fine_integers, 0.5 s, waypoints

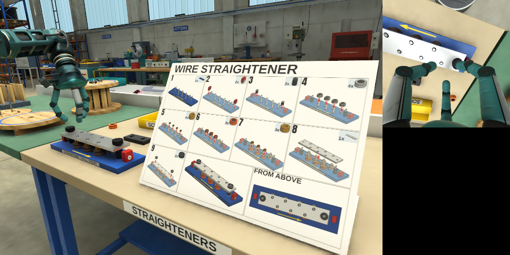R 542 -9 107, 0 0 -100, 34 94 0, 47, tips 0 -32 152, 27 16 152, -27 16 152. Base. Camera 24 -752 295, 82 49 -28, 50 -86 -5
54248,-892,10667,-5431,-30919,-16,4671,0,-3162,15203,2742,1583,15211,-2743,1584,15211,0,0,0

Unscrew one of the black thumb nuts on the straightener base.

54192,-1105,10647,-5562,-30896,-10,4717,0,-3181,15207,2787,1574,15220,-2788,1574,15220,0,0,-1493
